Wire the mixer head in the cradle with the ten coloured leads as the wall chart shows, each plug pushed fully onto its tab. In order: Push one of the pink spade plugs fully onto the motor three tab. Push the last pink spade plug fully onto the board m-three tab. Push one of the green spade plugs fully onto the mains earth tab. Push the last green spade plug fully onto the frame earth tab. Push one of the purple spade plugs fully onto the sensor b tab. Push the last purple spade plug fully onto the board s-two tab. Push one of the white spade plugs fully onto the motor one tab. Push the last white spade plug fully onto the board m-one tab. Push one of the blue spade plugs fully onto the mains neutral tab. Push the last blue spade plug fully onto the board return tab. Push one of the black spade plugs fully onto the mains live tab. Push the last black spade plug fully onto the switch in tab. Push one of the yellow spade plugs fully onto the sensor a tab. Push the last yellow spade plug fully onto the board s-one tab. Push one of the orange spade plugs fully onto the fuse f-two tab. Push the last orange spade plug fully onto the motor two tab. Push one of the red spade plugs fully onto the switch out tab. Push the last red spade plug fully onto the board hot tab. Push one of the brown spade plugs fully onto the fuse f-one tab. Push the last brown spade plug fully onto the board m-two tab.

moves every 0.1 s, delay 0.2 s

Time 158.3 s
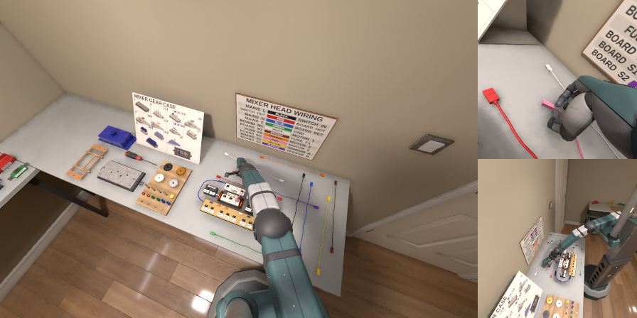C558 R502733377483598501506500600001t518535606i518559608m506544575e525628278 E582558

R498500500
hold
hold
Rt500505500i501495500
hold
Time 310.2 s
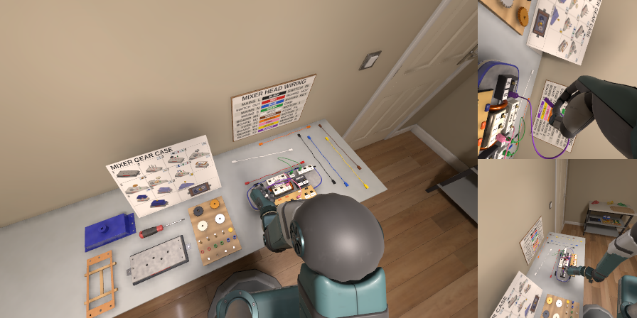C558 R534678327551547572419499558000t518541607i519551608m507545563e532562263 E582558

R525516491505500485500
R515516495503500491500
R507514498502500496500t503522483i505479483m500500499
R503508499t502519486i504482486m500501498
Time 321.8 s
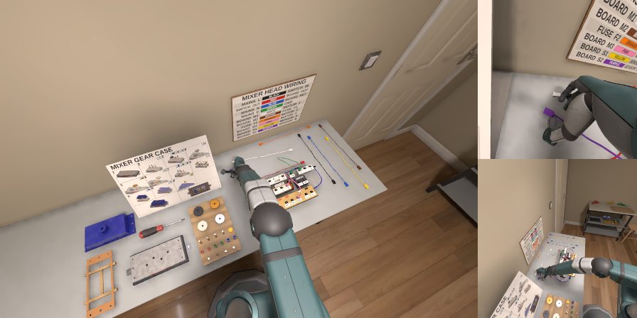C558 R496726376467594508523500597021t517521607i517571608m507544574e523618279 E582558

R503488499i501495500
R503489499t500505500i500496500
R503490499t500502500i500499500
R502491500t500502498i501491497m500500499
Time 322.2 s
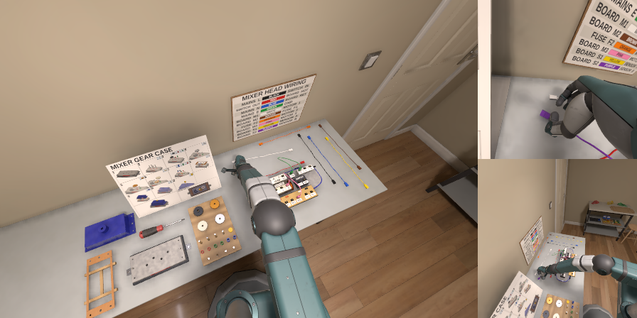C558 R497722375467594508523500597007t517530606i518561608m507544574e523613280 E582558

R501494500t500499500i500499500m499500501
R501496500t501505498i501495498m499500500
Rt502514494i502490494m500500498
R500499499t500502501i499503501m500500501
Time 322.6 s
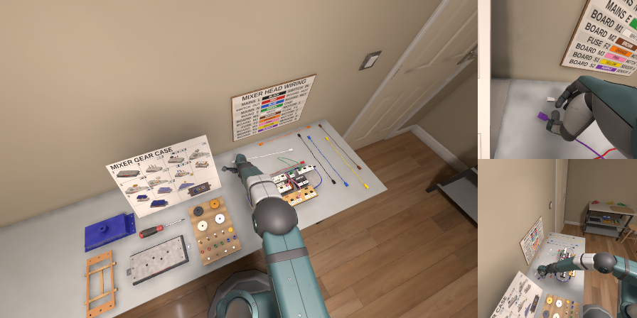C558 R498718375467594508523500597002t517533606i519557607m506544574e524609279 E582558

Rm500500501
hold
hold
R500506501500499499500t500499500
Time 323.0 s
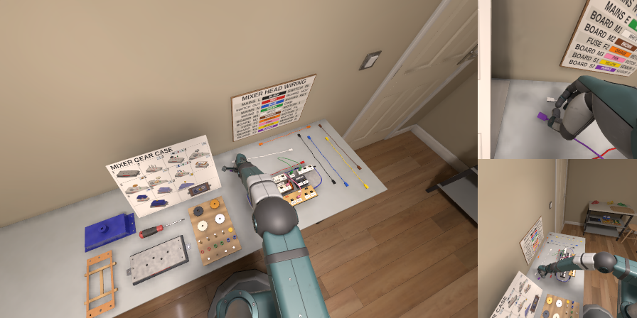C558 R498718375467594508523500597000t518536606i518559608m506544574e524609279 E582558

R500513501500498498500
R500520502500498498500
R500523501
R501522501500499499500
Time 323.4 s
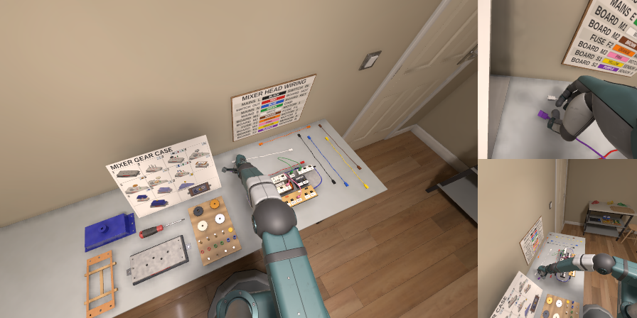C558 R498722375469595507522500598002t517535606i518560608m506544574e523612280 E582558

R501518501500499499500
R500513500
R500509499
R500505500
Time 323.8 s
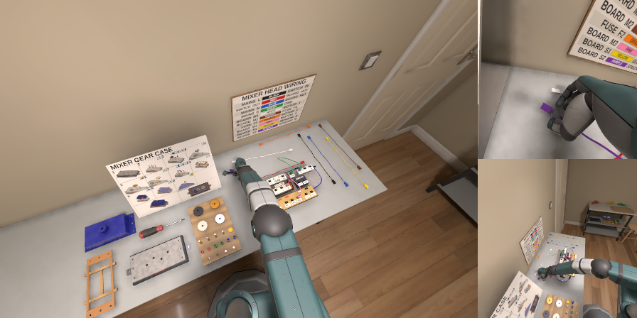C558 R498731376470595506520500598002t517535606i518560608m506544574e524622279 E582558

hold
hold
hold
hold
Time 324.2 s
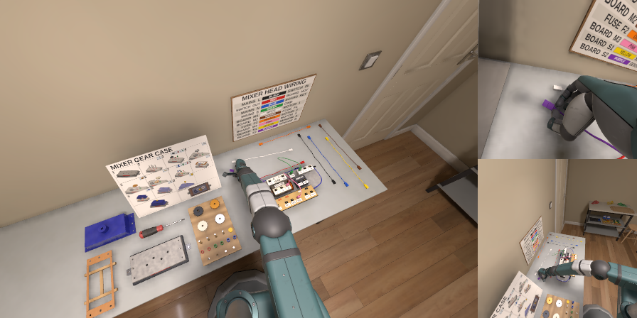C558 R498733376470595506520500598002t517535606i518560608m506544574e524625279 E582558

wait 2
Rt500505500i500495500
hold
Ri501495500
Ri501495500
Ri501495499
Rt500503500i500495499
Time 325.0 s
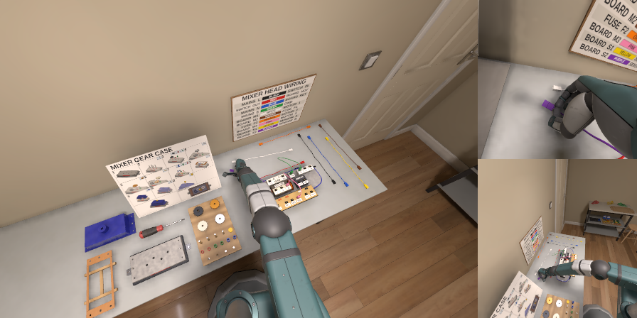C558 R498733376470595506520500598000t517539606i519555608m506543574e524625279 E582558

Rt500504500i500495499
Ri501495498
Rt501506496i501493495
Rt502514490i503485489m500500497
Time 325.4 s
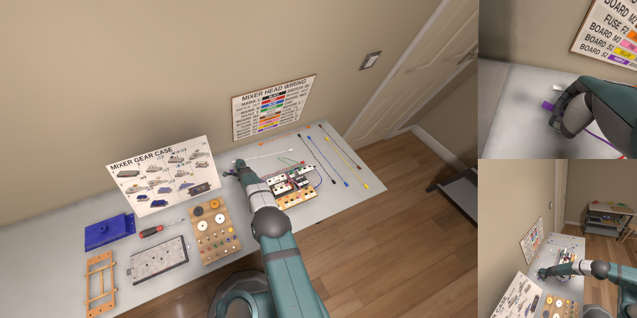C558 R498733376470595506520500598000t517540607i519553609m506543574e524625279 E582558

Rt503515489i504484488
Rt502514491i503486490m500500497
Rm500500497
Rm500500497
